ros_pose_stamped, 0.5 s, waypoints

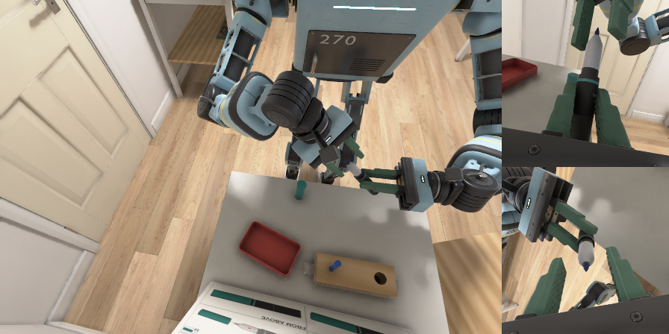R 475 -18 165, 0 66 -75, 61 -60 -52, 45. L 475 37 109, -1 -100 -4, -100 1 -1, 22. Base. Camera 788 -142 614, -51 -15 -85, -18 98 -6
right_pose: {position: {x: 0.4746, y: -0.0177, z: 0.1647}, orientation: {x: -0.886, y: -0.302, z: -0.116, w: 0.334}}
right_gripper: {position: 0.0447}
left_pose: {position: {x: 0.4755, y: 0.0367, z: 0.1089}, orientation: {x: 0.506, y: -0.515, z: 0.490, w: 0.489}}
left_gripper: {position: 0.0217}
base: {forward: 0.0000, left: 0.0000, turn_left: 0.000}

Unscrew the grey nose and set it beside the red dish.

right_pose: {position: {x: 0.4736, y: -0.0031, z: 0.1459}, orientation: {x: -0.889, y: -0.291, z: -0.117, w: 0.333}}
left_pose: {position: {x: 0.4754, y: 0.0366, z: 0.1091}, orientation: {x: 0.506, y: -0.515, z: 0.490, w: 0.489}}
left_gripper: {position: 0.0000}
